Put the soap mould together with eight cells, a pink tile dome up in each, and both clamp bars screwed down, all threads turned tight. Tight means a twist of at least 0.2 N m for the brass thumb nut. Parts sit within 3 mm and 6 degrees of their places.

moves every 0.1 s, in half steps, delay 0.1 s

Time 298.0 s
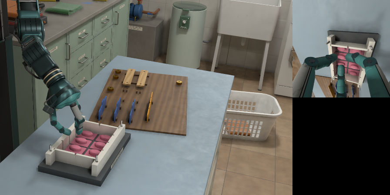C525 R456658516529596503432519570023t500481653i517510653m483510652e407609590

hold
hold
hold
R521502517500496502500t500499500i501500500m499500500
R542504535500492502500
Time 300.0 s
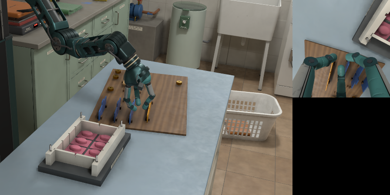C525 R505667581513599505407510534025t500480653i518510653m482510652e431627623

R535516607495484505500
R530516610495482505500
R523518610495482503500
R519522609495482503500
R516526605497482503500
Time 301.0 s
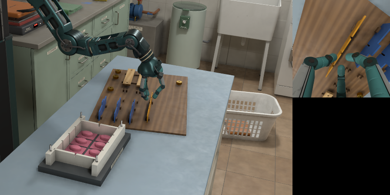C525 R515678625506600499401506510025t500480653i518510653m482510652e433636647

hold
R500520498
R500538498
R500546498502500500500
R502536500
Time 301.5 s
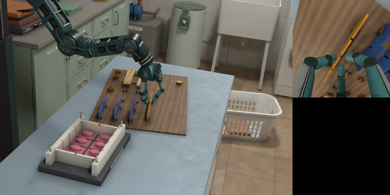C525 R515684625506600500401506510025t500480653i518510653m482510652e432636647

R500522500
hold
hold
hold
Rt500503500i497498500m502499500
Rt500505500i495497500m504498500
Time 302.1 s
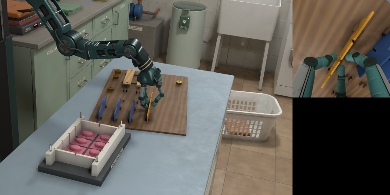C525 R515687625506600500401506510025t500480653i518510653m482510652e431636647

Rt500505500
Rt500505500i494497499m504497500
Rt500505500i494497499m504497500
Rt500505500i495497500m504497500
Rt500505500i496497500m505497500
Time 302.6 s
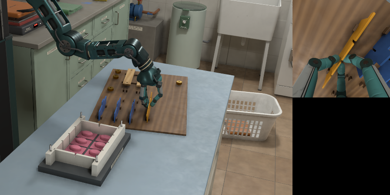C525 R515687625506600500401506510010t500487653i511506653m487507653e431637647

Rt500500499i495497500m505497500
Ri494497499m501500499
Rt500505498i495497497m503498498
Rt500510496i492496494m507496495
Rt500512496i491495493m509495495
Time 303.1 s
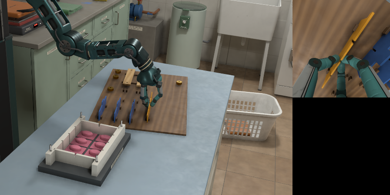C525 R515687625506600500401506510004t500487653i507504653m491505652e431637647

R500498500
R500486500
R500472500t500510495
R500454500
R500446500
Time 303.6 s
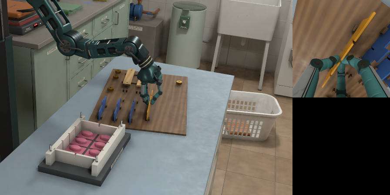C525 R515682625506600500401506510002t500488653i506504652m493504651e432636647

R500460500
hold
hold
hold
R498478490t500514492i487492491m512493492
R494454475500502500500t500517490i483490488m516491489
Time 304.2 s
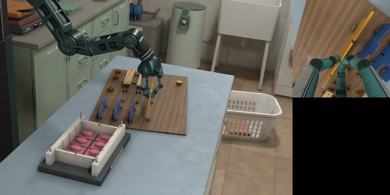C525 R515677625506600500401506510002t500488653i506504652m493504651e433635646

R486442446t500518490
R478446419500504500500
R469458401502506500500t500517491
R464472396502506500500
R455484396500506498500
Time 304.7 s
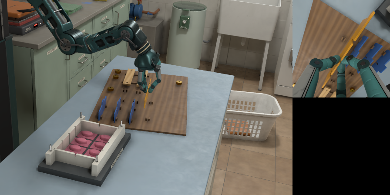C525 R510664607507600500401507513001t500489653i506503651m493504651e433632635

R452488399500506498500
R449492402500506500500
R444496401500506500500
R439500404500506498500
R435500405500506498500
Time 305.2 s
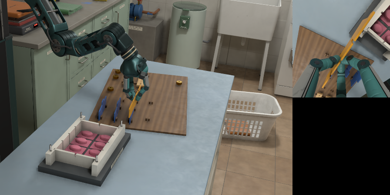C525 R496662581508600500402508519001t500489653i506503651m493504651e427630623

R432502410500506498500
R429504413500506498500
R423508416500506498500
R422510419498508499500
R419516423
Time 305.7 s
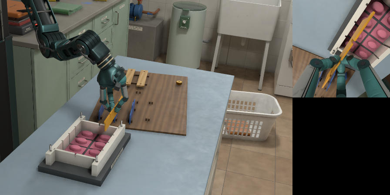C525 R480663560510600500403510523001t500489653i506503651m493504651e420628614

R421524431500506498500
R438534450
R462540470500504500500
R484528487
R495510497498500500500
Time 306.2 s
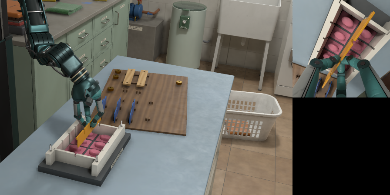C525 R463671544511599499405511528001t500489653i506503651m493504651e411628608

R500500500
hold
Ri485491489m515490489
hold
hold
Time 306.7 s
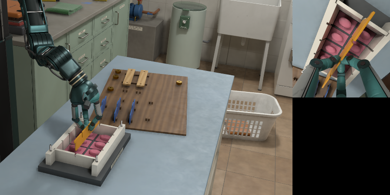C525 R462672544511599498405511528001t500489653i506503651m493504651e411628608

R502502501500498502500
R502506501499498504500
R500510502
R500514500496500501500
R500516500
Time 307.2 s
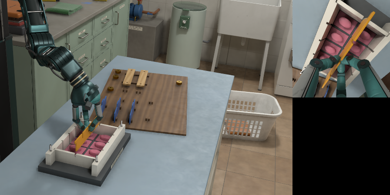C525 R463673544509600498404509527001t500489653i506503651m493504651e411628608

R500516500t500518490m515490489
R500512502m515490489
R501508504m515490489
R500506502504500499500m515490489
R500508498506500499500m515490489
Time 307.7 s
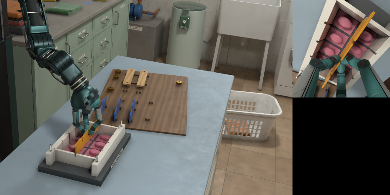C525 R463676544509600497404509527001t500489653i506503651m493504651e411629609

Rm515490489
Rm515490489
Rm515490489
Rm515490489
R500502502m515490489
R500518500i485490490m515490489
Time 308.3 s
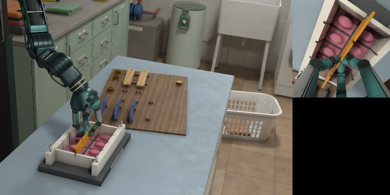C525 R463677544510600499404509527000t500489653i506503651m493504651e411628608

R500534500502498501500i485490490m515490489
R500530500502500501500i485490490m515489489
R500516500i485490489m515489489
R500510500i485490489m515489489
R500508500i485490489m515489489
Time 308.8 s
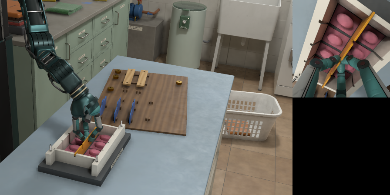C525 R463683544509600501404508527000t500489653i506503651m493504651e411627608

R500504500i485490489m515489489
Ri485490489m515489489
Ri485490489m515489489
Ri485490489m515489489
Rt500514493i489493493m511492493
Rt500505498i496497498m504497498
Rt500499500i501500500m499500500
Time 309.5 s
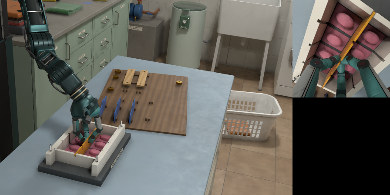C525 R463684544509600500404509527001t500489653i506503651m493504651e411627608

Rt500499500i501501500m499501500
Rt500499500i502501500m498501500
Rt500498499i502501500m498501500
Rt500496499i506504500m496502500
Ri508504501m495503501
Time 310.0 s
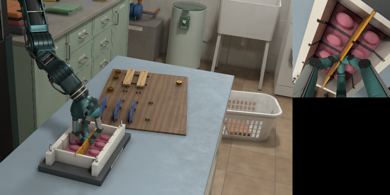C525 R463684544509600501404508527007t500485653i508504651m491505651e411627608

Rt500498500i508505501
Ri504502501
R500496500t500501500
R500484500i499500500
R500472500
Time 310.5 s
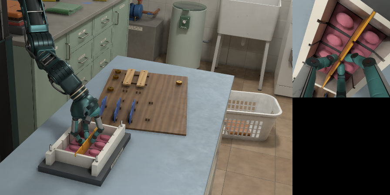C525 R463683544509600501404508527017t500483653i515509652m486508652e411627608

R500466500
R500466500
R500478500
R500492502
hold
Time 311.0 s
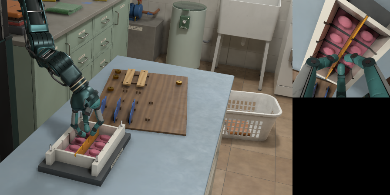C525 R463676544509600500404509527017t500483653i515508652m486508652e411627607

hold
R510480516500492500500t500497500i502501500m497502500
R523462535499482502500t500496500i503502500m496502500
R541458564499466502500
R553470588499454504500
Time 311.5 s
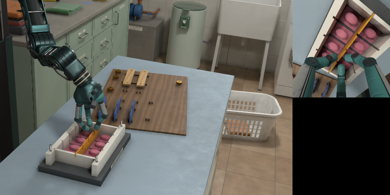C525 R466672549508600500402508519022t500480653i516509652m484509652e412628609

R557480605500446506500
R554488610500444508500
R549494613501442506500
R543496615501440506500
R534500617501440506500
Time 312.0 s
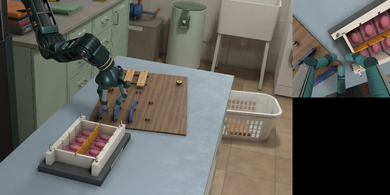C525 R479668576502600502405503470024t500479653i518510652m483510652e420630617

R528504619500440508500
R522508620502438508500
R517512617501440506500
R509524593501452506500
R505530563501468504500
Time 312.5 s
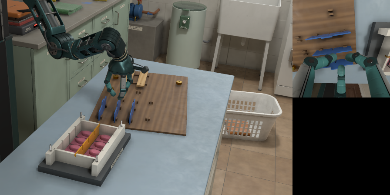C525 R485670608495600500436497423024t500479653i518510652m483510652e426634631

R501522531502484501500
R500508510502494500500
hold
hold
R500520500
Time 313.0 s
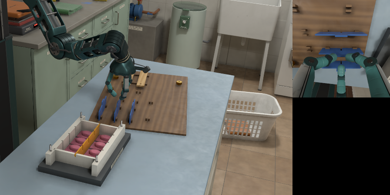C525 R485673612494600501442497419024t500479653i518510652m483510652e426635633

R500538500500500502500
R498546500
R500536500
R500522500
hold
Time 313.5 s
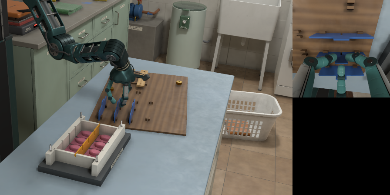C525 R485682612493600501442497419024t500479653i518510652m483510652e425636634

R500500500
hold
Rt500503500i498499500m502499500
Rt500506500i496498500m504498500
hold
Rt500506500i496498500m504498500
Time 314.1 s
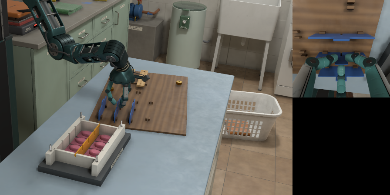C525 R485682612494600501442497419019t500483653i516509652m485509652e425637634

Rt500506500i496498500m504498500
Rt500506500i496498500m504498500
Rt500506500i496497500m504498500
Rt500506500i496497500m500500501
Rt500501499i495497500m499500500
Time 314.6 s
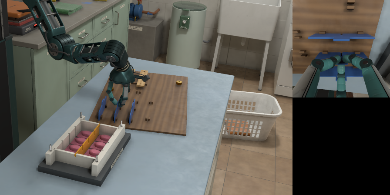C525 R485682612494600501442497419006t500491654i510506653m488507653e425637634

Ri495497500
Rt500501499i497498500m503499499
Rt500507498i496498497m507496497
Rt500510496i492496494m511494494
Rt500511495i491495493m512493493
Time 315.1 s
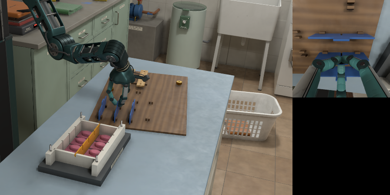C525 R485682612494600501442497419003t500493653i507504653m488507653e425637634

R500498500m511494494
R500488500
R500474500
R500454500
R500446500
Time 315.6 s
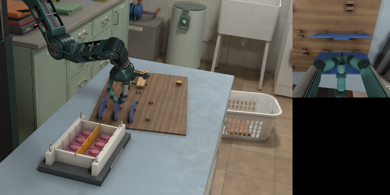C525 R485677612494600501442497419002t500494653i507504652m489506652e426636633

R500460500
hold
hold
hold
R502476491500506500500t500512493i487492491m515491491
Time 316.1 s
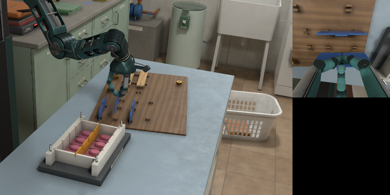C525 R485672612494600501442497419002t500494653i507504652m489506652e427635633

R502450477500516498500t500514492i485491490m517490490
R500438444500536498500
R498446416500552498500
R496460394500564498500
R492474386498570499500
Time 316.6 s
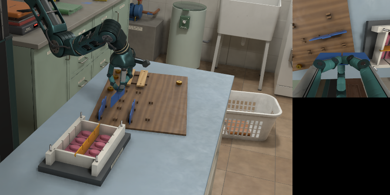C525 R485659597496600502418498443001t500494652i506504652m489506652e428630624

R483484385498570499500
R478490386497570497500
R472496387497568497500
R468500388498568499500
R462502390498566499500
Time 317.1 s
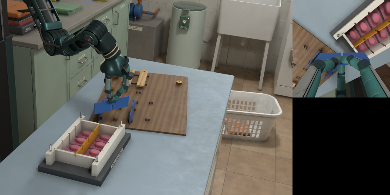C525 R479657567499600504400499502001t500494652i506504652m489506652e424624613

R458504391498564499500
R452508392498564499500
R447512396498564499500
R442518401499562496500
R442524407497558497500
